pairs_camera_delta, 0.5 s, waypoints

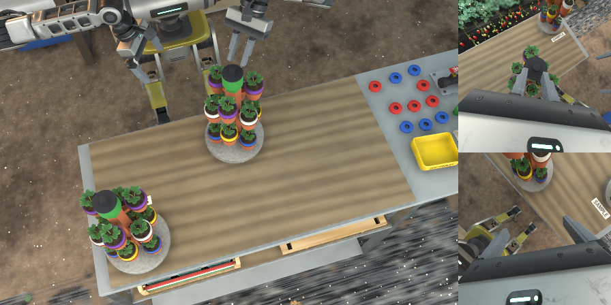R -221 -258 1249, 36 48 80, -25 88 -41, 109. L 22 -246 1136, -27 83 49, -87 -43 24, 28. Base. Camera 1325, -3 -44 -90

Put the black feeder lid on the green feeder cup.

R: position x=+0 y=+0 z=+0 rotation rx=+0.0 ry=-0.2 rz=+0.1 | L: position x=+77 y=-87 z=+31 rotation rx=-12.8 ry=-6.3 rz=+3.4 grip=+40 | base forward=+0 left=+0 turn_left=+0.0
